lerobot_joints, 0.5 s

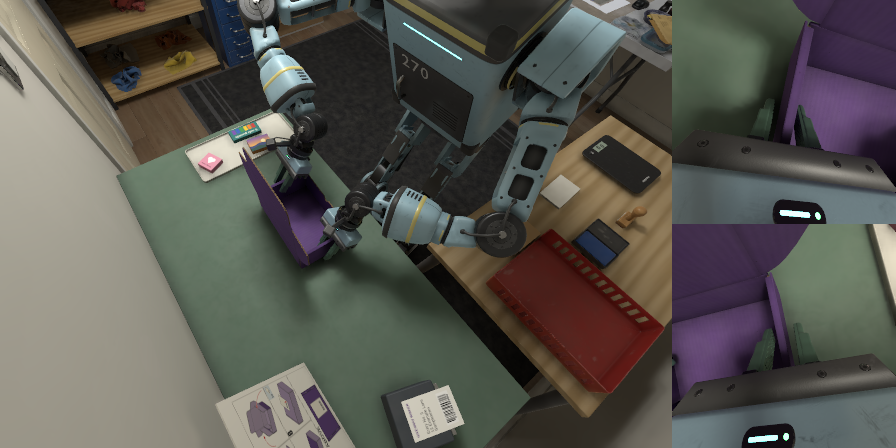R joints 108 28 -121 108 40 -68 109, 513 -143 63, 52 -9 -85, -15 -99 1, 28. L joints 75 28 -81 97 28 -70 67, 542 98 27, 50 -7 -86, -12 -99 1, 28. Torso joints 442. Base. Camera 789 378 857, -34 -34 -87, -75 66 4
{"right_j1.pos": 107.9, "right_j2.pos": 28.1, "right_j3.pos": -120.6, "right_j4.pos": 108.3, "right_j5.pos": 40.0, "right_j6.pos": -67.8, "right_j7.pos": 109.1, "right_grip.pos": 25, "left_j1.pos": 74.8, "left_j2.pos": 28.4, "left_j3.pos": -81.1, "left_j4.pos": 96.8, "left_j5.pos": 28.4, "left_j6.pos": -69.8, "left_j7.pos": 67.0, "left_grip.pos": 25, "t1.pos": 442.3, "forward.pos": 0.0, "left.pos": 0.0, "turn_left.pos": 0.0}

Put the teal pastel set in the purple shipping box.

{"right_j1.pos": 119.6, "right_j2.pos": 44.1, "right_j3.pos": -121.6, "right_j4.pos": 122.7, "right_j5.pos": 50.8, "right_j6.pos": -67.2, "right_j7.pos": 99.6, "right_grip.pos": 64, "left_j1.pos": 80.5, "left_j2.pos": 34.6, "left_j3.pos": -76.4, "left_j4.pos": 110.4, "left_j5.pos": 37.1, "left_j6.pos": -79.5, "left_j7.pos": 66.7, "left_grip.pos": 25, "t1.pos": 441.8, "forward.pos": 0.0, "left.pos": 0.1, "turn_left.pos": 0.0}
